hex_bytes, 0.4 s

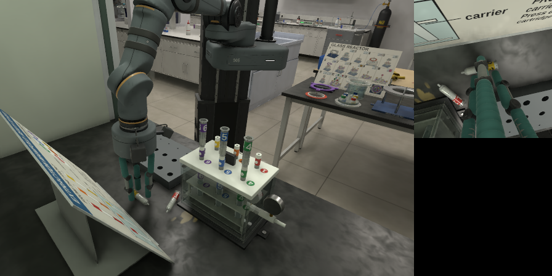R -162 461 528, -3 100 2, -99 -3 17, 34. Camera 485, 2 48 88, 100 -5 0

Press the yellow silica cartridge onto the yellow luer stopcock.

8007FC854800800800FFF
